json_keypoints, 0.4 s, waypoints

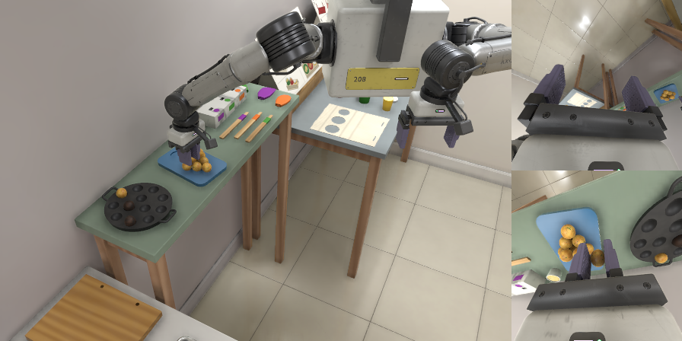R 286 -558 1029, 1 -1 -100, 82 -57 1, 24. L 493 -12 1230, 0 0 -100, 0 -100 0, 94. Base. Camera 1282 -386 1793, -77 1 -63, 1 100 0
{"right": {"points": [284.8, -556.9, 1149.4, 267.7, -545.2, 1029.2, 303.6, -570.2, 1029.6]}, "left": {"points": [493.2, -12.1, 1350.1, 493.3, -69.1, 1230.2, 493.1, 44.9, 1230.1]}, "base": [0.0, 0.0, 0.000]}

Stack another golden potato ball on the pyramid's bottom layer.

{"right": {"points": [242.7, -523.1, 1142.5, 225.9, -511.0, 1022.4, 260.4, -536.8, 1022.7]}, "base": [0.4, -0.3, 0.000]}
